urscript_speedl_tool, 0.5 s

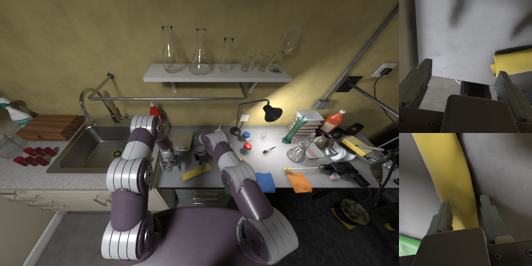R 20 861 465, 8 98 -19, -37 20 91, 42. L -179 806 405, 1 99 -10, 100 0 1, 92. Base. Head 0 48. Camera 1694, 0 75 67, 100 0 0

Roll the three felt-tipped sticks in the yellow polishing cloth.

speedl(in_tool([0.034, -0.021, -0.044, -0.19, 0.00, 0.00]), a=5) # right
rq_move(102) # right
speedl(in_tool([0.000, 0.000, 0.000, 0.00, 0.00, 0.00]), a=5) # left
rq_move(6) # left
set_base([0.000, 0.000, 0.000])
set_head([0.00, 0.00])
